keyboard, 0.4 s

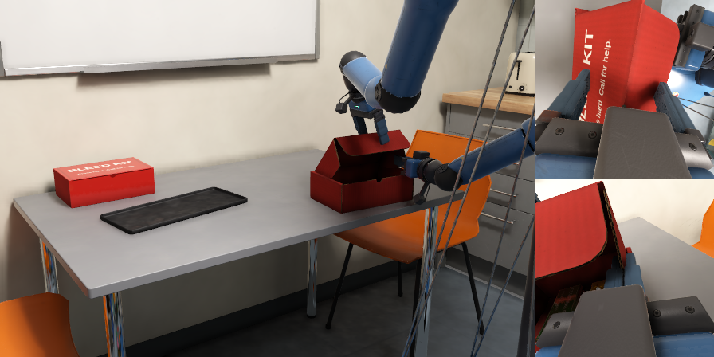R 397 418 1685, -38 2 93, 92 7 37, 6. L 307 338 1653, 31 94 14, 45 -1 -89, 90. Base. Camera 1265, 0 27 96, 100 0 0

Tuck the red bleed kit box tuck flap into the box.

R> x6 L> a8 f24 w15 k8 l4 x4
